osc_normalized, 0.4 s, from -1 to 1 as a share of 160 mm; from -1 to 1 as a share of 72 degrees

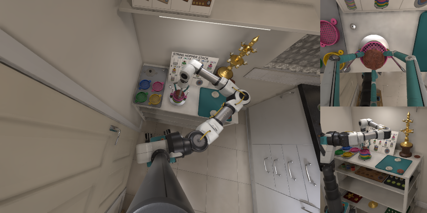R 456 -263 137, 0 0 -100, -79 -61 0, 69, tips 0 -40 199, 36 20 199, -36 21 199. Base. Camera 49 -19 1016, 33 -5 -94, -17 -99 0

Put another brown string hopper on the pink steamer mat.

[0.003, 0.001, -0.136, 0.000, 0.000, 0.000, 0.38, 0.000, 0.000, 0.000, 0.000, 0.000, 0.000, 0.000, 0.000, 0.000, 0.000, 0.000, 0.000]
